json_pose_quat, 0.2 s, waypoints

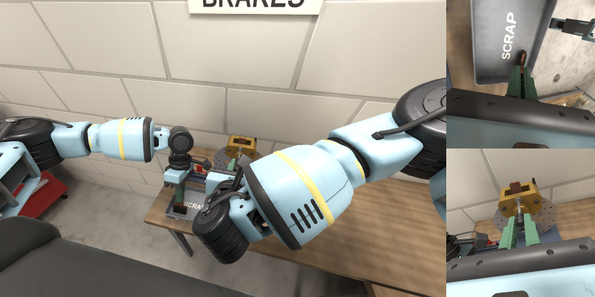R 459 38 213, 94 0 -34, 0 -100 0, 14. L 395 215 63, -42 1 -91, -91 1 42, 3. Base. Head 13 44. Camera 185 18 537, 70 16 -69, 22 -98 0
{"right": {"position": [0.459, 0.038, 0.213], "rotation": [0.000, -0.818, 0.002, -0.576], "gripper": 0.014}, "left": {"position": [0.395, 0.215, 0.063], "rotation": [0.151, 0.687, -0.693, -0.155], "gripper": 0.003}, "base": [0.000, 0.000, 0.000], "head": [0.221, 0.767]}

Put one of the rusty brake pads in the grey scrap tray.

{"right": {"rotation": [0.000, -0.817, 0.002, -0.576], "gripper": 0.000}, "left": {"gripper": 0.022}}
